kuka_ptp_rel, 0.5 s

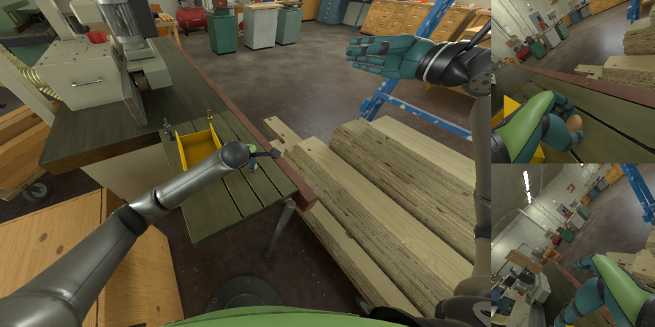R joints 37 59 1 123 65 -60 108, 540 -279 406, 51 85 -11, 84 -52 -11, 96, tips 15 -12 123, 21 106 124, 4 106 125, -13 107 122, -28 104 102. L joints 48 13 -60 105 20 -86 61, 526 -67 28, 4 -18 -98, -99 15 -6, 30, tips 15 -24 124, 21 -69 125, 4 -69 125, -12 -64 122, -28 -65 109. Camera 127 -6 517, 64 -5 -76, -8 -100 0

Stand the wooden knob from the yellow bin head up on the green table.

L: PTP_REL {A1 -0.28, A2 0.06, A3 -0.15, A4 -0.15, A5 -0.25, A6 0.37, A7 0.03}
L: GRIP(34.0)
L: SET_thumb({thumb_x -0.7, thumb_y 17.2, thumb_z 3.9})
L: SET_index({index_x 0.5, index_y -10.0, index_z 2.1})
L: SET_middle({middle_x -0.5, middle_y -7.5, middle_z 1.9})
L: SET_ring({ring_x 0.0, ring_y -2.7, ring_z 0.0})
L: SET_little({little_x -0.1, little_y -2.0, little_z 0.0})
